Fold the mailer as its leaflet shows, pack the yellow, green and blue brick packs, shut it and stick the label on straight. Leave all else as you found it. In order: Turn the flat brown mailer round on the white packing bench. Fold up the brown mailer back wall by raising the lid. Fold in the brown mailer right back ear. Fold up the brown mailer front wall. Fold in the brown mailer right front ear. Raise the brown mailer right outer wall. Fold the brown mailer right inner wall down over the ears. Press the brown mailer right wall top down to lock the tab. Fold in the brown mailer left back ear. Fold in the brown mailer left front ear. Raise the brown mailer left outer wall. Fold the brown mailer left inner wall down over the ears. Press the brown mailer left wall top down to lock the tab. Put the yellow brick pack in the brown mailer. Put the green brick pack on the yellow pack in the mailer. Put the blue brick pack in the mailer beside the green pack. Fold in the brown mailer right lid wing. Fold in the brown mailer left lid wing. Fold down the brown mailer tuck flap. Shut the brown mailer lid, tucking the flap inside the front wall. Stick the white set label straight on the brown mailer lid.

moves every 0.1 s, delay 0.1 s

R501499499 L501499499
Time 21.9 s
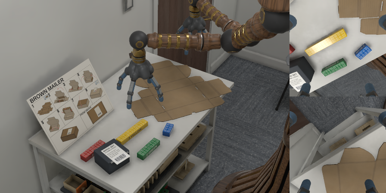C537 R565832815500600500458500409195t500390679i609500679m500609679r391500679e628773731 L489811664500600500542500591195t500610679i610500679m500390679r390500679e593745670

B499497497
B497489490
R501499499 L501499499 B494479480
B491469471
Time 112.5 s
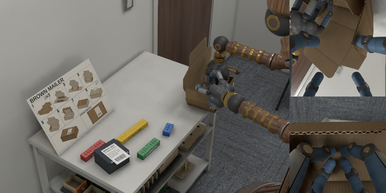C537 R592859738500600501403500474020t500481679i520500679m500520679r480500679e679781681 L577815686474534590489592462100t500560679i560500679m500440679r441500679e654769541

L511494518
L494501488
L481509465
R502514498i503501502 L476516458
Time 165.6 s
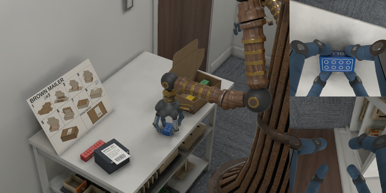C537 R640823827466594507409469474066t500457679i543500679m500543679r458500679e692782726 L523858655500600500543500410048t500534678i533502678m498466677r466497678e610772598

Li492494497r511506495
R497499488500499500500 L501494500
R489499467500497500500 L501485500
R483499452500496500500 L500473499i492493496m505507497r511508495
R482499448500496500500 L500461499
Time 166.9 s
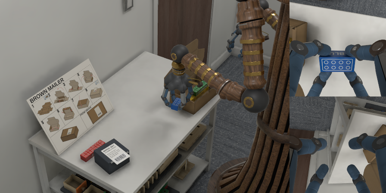C537 R621822774466594501413470460066t500457679i543500679m500543679r458500679e707784693 L537833678499600499530499405048t500534678i533502678m498466677r466498678e605774602

R486499461500496501500 L528496545501508500500
R495500482 L529496545501508500500
R500500496 L529496545500509499500m508508497
L528496545500509499500
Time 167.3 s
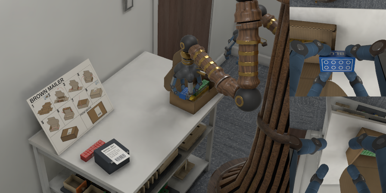C537 R616822761466594500415469457066t500457679i543500679m500543679r458500679e711783689 L549832698499600500517500402048t500534678i533502678m498466677r466498678e600778611

L522497535500506500500
L511498516501503500500
hold
hold
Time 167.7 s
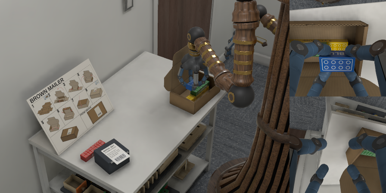C537 R616822761466594500415469457066t500457679i543500679m500543679r458500679e711783689 L556831711500600500510500400048t500534678i533502678m498466677r466498678e597780617

hold
hold
L497515503
L494530506500499500500
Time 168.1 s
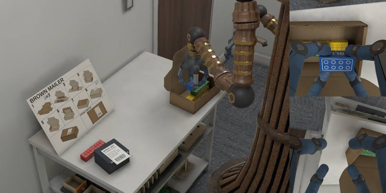C537 R617822761466594500415469457066t500457679i543500679m500543679r458500679e710783689 L556832710500600500510500400048t500534678i533502678m498466677r466498678e597780617

L494534504
L496529502
L499523500
L501518500
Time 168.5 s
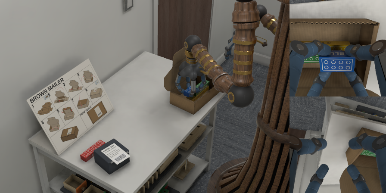C537 R616822761466594500415469457066t500457679i543500679m500543679r458500679e711783689 L553845712500600500510500401048t500534678i533502678m498466677r466498678e597780618

L502514499
L501508500t499495498i493496498m504506498r508504497
L501503500t500498499i498498499m502502499r503502499
Lt500501500i501500500m500499500r499500500
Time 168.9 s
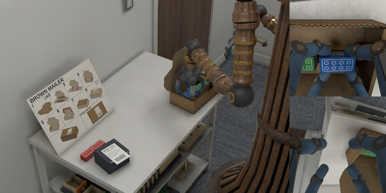C537 R617822761466594500415469457066t500457679i543500679m500543679r458500679e711784689 L554851713500600500510500401049t500534678i534502678m498466678r466498678e597780618

Lt500502500m500499500r499501500
Lt500502500i502499500m500498500r498501500
Lt500502500i503499500m501498500r498502500
Lt500506500i507498500m501494500r494502500
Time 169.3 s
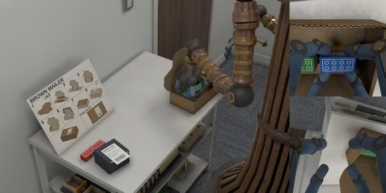C537 R617822761466594500415469457066t500457679i543500679m500543679r458500679e711783689 L554851713500600500510500401054t500537678i536502678m498463678r463497678e597780618

Lt500507500m502493500r494502500
Lt500505500m501495500
Lt500501501m501498501
Li501499501
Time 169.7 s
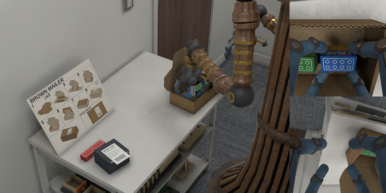C537 R617822761466594500415469457066t500457679i543500679m500543679r458500679e711783689 L554851713500600500510500401066t500543679i543500679m500457679r457500679e597780618

Lr500501500
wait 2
R492500506492501503500t500501500i499500500m500499500 L502500502t500502499i502500499m500498500r498500500
R484501513485501506500 L504500504t500507499i507500499m500493500r493500500
R481501517482501507500 L505500505t500507500i507500500
R482501516482501508500 L505499505
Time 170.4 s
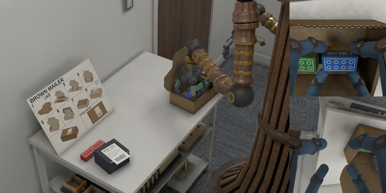C537 R612823764461591487417459463065t500458679i542500679m500542679r458500679e703785698 L555851714500600500511500401074t500547679i546500678m500454679r453500679e597781619

R482500515482501508500 L505498505
R482500514482501508500 L505500504t500499500i500499500m501500500r501500500
R482500514482502508500 L504508502t500499500i499500500r501500500
R482500515482502508500 L503515501
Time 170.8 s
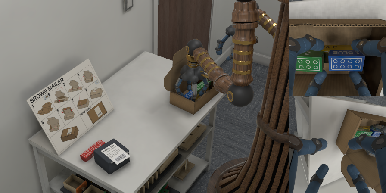C537 R603823770451579464422441478065t500458679i542500679m500542679r458500679e695784712 L556851716500600500511500401079t500549679i549500679m500451679r451500679e597781620

R482501515483501508500 L502514501
R482502514483501507500 L501511500
R482502514483502507500 L500508499
R482501514483502508500 L500507499
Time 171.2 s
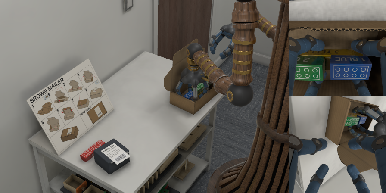C537 R594823776443561445428430497065t500458679i542500679m500542679r458500679e687782726 L557857717500600500510500401078t500549679i548500679m500451679r451500679e597781620

R482501513483502508500 L501506499
R482502513483502507500 L501506499
R482503514483502507500 Li501500500
R482503514483501507500 L501506499500499500500
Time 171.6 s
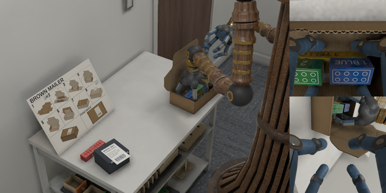C537 R585823781436537433437425519065t500458679i542500679m500542679r458500679e679776741 L557859717500600500510500401078t500549679i548500679m500451679r451500678e597781621

R483502511485501506500
R484502508487502505500 Li501499501m499500501r500500501
R484502505488502504500
R483501500491501504500 Lm499499501
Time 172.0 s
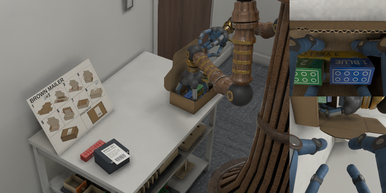C537 R578824786432515428444426537065t500458679i542500679m500542679r458500679e670767756 L557859717500600500511500401078t500549679i549501678m501452678r452500679e597781621

R482501496493501503500 L501506498i501498501
R481501493494501502500 Lr499499501
R478500486496500501500
R476499480499500500500 Li501498501m498499501
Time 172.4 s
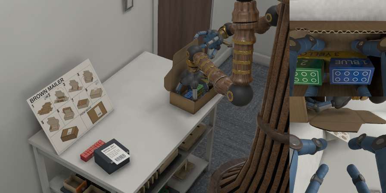C537 R569824784431503428448428546065t500458679i542500679m500542679r458500679e661758764 L557859717500600500511500401078t500549679i548501679m501452679r452500679e597781620

R484500484
R495500493 Li501497501m498498501
hold
Li502498501
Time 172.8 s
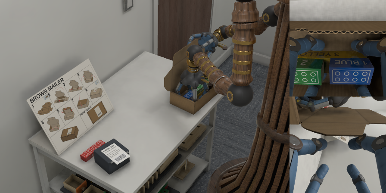C537 R563824778431503428448428546065t500458679i542500679m500542679r458500679e660760760 L557859717500600500511500401078t500549679i548500679m500451679r452500679e597781620

R502499499
R508499495
R515499489500501500500 Li502497501
R519500485
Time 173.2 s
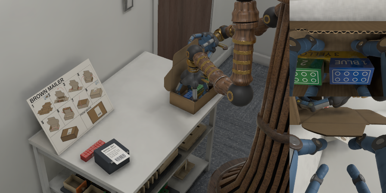C537 R565824778431504428448428546065t500458679i542500679m500542679r458500679e664766754 L557859717500600500511500401078t500549679i548500679m500451679r452500679e597781620

R519499484
R515499482
R511500479499500500500i501500500
R506500477t500498500 Li503497501
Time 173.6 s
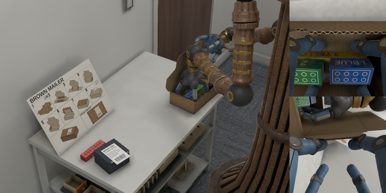C537 R573824771430504429448428547063t500460679i542500679m500542679r458500679e673774742 L557859717500600500511500401078t500549679i548500679m500451679r451500679e597781620

R502500477 Lm498498500r498500500
R497499477
R493499477t500500501i498500500m500498500r503500500
R489500479t500503501i496500501m500495500r505500500
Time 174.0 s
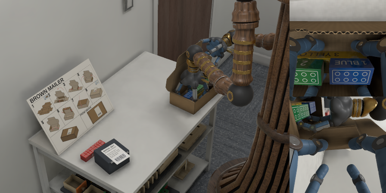C537 R573824762430504429448429547064t500459678i540501678m500542679r458500679e676778734 L557859717500600500511500401078t500548679i548500679m500451678r451500678e597781621

R486500482500500501500r505500500 Lm498499501r499500501
R486501485501500501500t500505500i498498501m500495500r506500500
R488501489501500501500t500506500i497499501m500495500r506500500
R490500491501500502500i496500500m500495500r506500500 Li504498501r499500501
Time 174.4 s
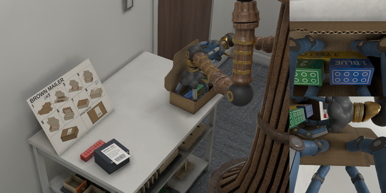C537 R568824755430503428449428547053t500464679i536500678m500537679r464500679e675778731 L557859717500600500511500401078t500548679i548500679m500451679r451500679e597781621

R492499492502500502500t500505500i496500500m500495500r506500500
R494500492t500505500i500500501m501500500r506500500 Lt500501500i504498502
R496500491501501501500t500500499r506500500
R498500493501501501500t500503499i497500499m500496499r504500498
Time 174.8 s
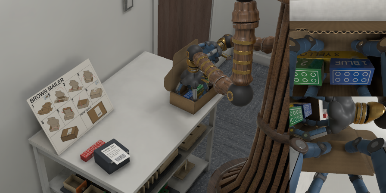C537 R565824752430503428450426545044t500470679i534500679m500533679r470500680e675779730 L557859717500600500511500401078t500549679i549500679m500452679r451500679e597781621

Rt500510495i485500493m500484493r515499492
Rt500517492i474500487m500474487r524499486
R500499500t500517491i474501486m500475486r527499484
Ri483501490m500484491r520499488 Li504499501
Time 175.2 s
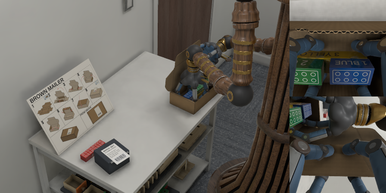C537 R564824751430503429451425545015t500483673i518499672m500517671r483501673e676779729 L557859717500600500511500401078t500549679i549500679m500451679r451500679e597781620

Ri488502493m501488494r515498491
Rt500505498i489504494 Lr499500502
R502499500500500500500r514497492
Lm499498501
Ri490505494 Li503499502
Rt500504498i492504495m501491495r512498493 Lr498500501
